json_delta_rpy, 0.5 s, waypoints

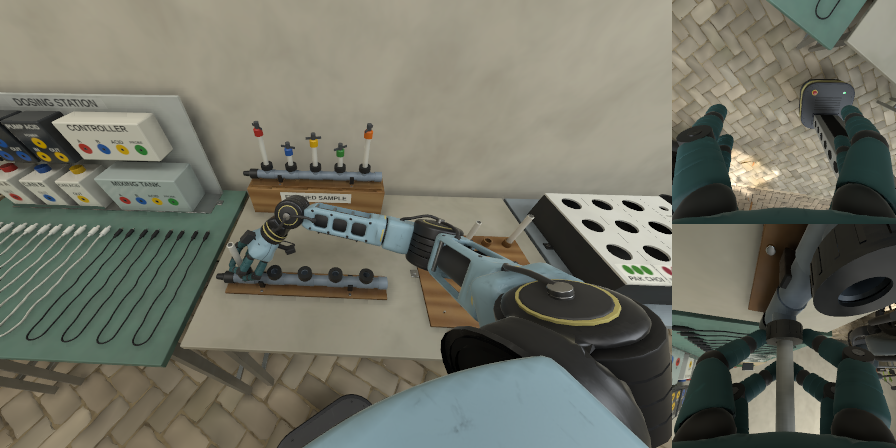R 521 22 881, 12 72 -68, -99 17 0, 30, tips 18 -23 130, 19 24 131, -19 7 126, -19 -7 126. L 327 377 1068, 0 0 -100, 0 -100 0, 112, tips 19 66 131, 19 -66 131, -19 -66 131, -19 66 131. Base. Head -29 47. Camera 121 -38 1389, 60 -34 -73, -49 -87 0

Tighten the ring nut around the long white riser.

{"right": {"position": {"x": 3.3, "y": -1.6, "z": -0.5}, "rotation": {"roll": 0.8, "pitch": -0.3, "yaw": -29.7}, "grip": 0.13, "thumb": {"thumb_x": -0.2, "thumb_y": 10.7, "thumb_z": -2.7}, "index": {"index_x": -1.0, "index_y": -18.9, "index_z": -6.1}, "middle": {"middle_x": 0.0, "middle_y": 0.6, "middle_z": 0.6}, "ring": {"ring_x": 0.0, "ring_y": -0.7, "ring_z": -0.4}}, "left": {"position": {"x": 0.6, "y": -0.1, "z": -0.1}, "rotation": {"roll": 0.1, "pitch": -0.1, "yaw": 0.0}}, "base": {"forward": -0.1, "left": -0.2, "turn_left": 0.0}, "head": {"pan": 0.1, "tilt": 0.0}}
